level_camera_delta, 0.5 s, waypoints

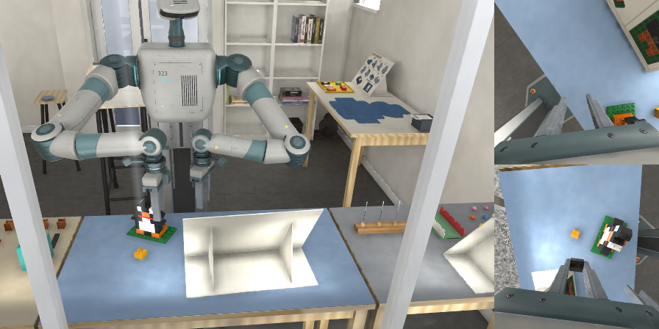R -268 764 1126, 0 100 -1, 10 1 100, 31. L -144 848 1343, -1 100 0, -30 0 -95, 49. Base. Camera 934, 1 45 89, 100 -3 0

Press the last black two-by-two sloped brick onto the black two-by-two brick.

R456495599501522501490 L500500500500500500500 B500500500
